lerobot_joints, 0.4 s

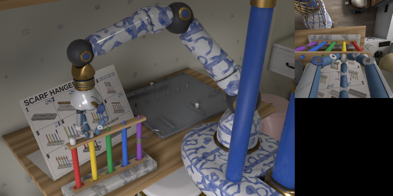R joints -31 39 56 82 -30 76 29, 257 462 238, -4 0 -100, 51 86 -2, 23, tips 0 -20 147, 16 9 147, -18 10 147. Torso joints 587. Base. Camera -531 822 834, 70 -51 -49, -59 -81 0
{"j1.pos": -30.7, "j2.pos": 38.9, "j3.pos": 56.2, "j4.pos": 82.1, "j5.pos": -30.1, "j6.pos": 76.4, "j7.pos": 28.5, "grip.pos": 16, "thumb_x.pos": 0.0, "thumb_y.pos": -20.0, "thumb_z.pos": 147.1, "index_x.pos": 16.3, "index_y.pos": 9.1, "index_z.pos": 146.8, "middle_x.pos": -17.8, "middle_y.pos": 10.0, "middle_z.pos": 147.3, "t1.pos": 587.0, "forward.pos": 0.0, "left.pos": 0.0, "turn_left.pos": 0.0}

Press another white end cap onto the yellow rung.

{"j1.pos": -30.6, "j2.pos": 38.2, "j3.pos": 56.5, "j4.pos": 81.0, "j5.pos": -29.5, "j6.pos": 77.9, "j7.pos": 28.0, "grip.pos": 14, "thumb_x.pos": 0.0, "thumb_y.pos": -16.2, "thumb_z.pos": 147.0, "index_x.pos": 13.6, "index_y.pos": 7.4, "index_z.pos": 146.8, "middle_x.pos": -13.9, "middle_y.pos": 8.2, "middle_z.pos": 147.3, "t1.pos": 587.0, "forward.pos": 0.0, "left.pos": 0.1, "turn_left.pos": 0.0}
